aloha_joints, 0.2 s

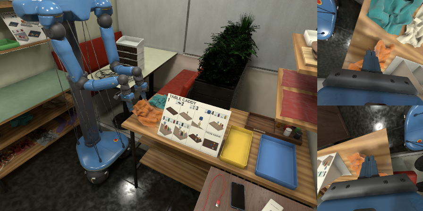R joints -20 9 98 -6 -95 -65, 520 -82 121, 25 -2 -97, -96 11 -25, 2. L joints -19 9 99 -7 -96 -56, 517 97 122, 24 5 -97, 93 27 25, 2. Torso joints 845. Base. Camera 1236 -959 915, -40 72 -56, 87 50 2
[-0.330, 0.151, 1.734, -0.129, -1.671, -0.985, 0.02, -0.346, 0.163, 1.716, -0.104, -1.651, -1.136, 0.02, 0.845, 0.000, 0.000, 0.000]

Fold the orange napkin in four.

[-0.339, 0.100, 1.890, -0.164, -1.681, -1.081, 0.00, -0.338, 0.111, 1.871, -0.131, -1.665, -1.192, 0.00, 0.845, 0.000, 0.000, 0.000]
